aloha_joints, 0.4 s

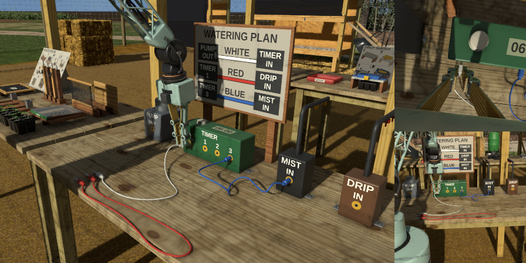R joints 60 52 85 2 35 -10, 501 -818 70, 9 -12 -99, -79 -61 0, 13. Torso joints 147. Base. Camera -683 -699 538, 93 -14 -34, -14 -99 1
[1.056, 0.911, 1.480, 0.036, 0.605, -0.171, 0.08, 0.147, 0.000, 0.000, 0.000]

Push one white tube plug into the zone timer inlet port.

[1.054, 0.923, 1.450, 0.036, 0.617, -0.168, 0.00, 0.147, 0.000, 0.000, 0.000]
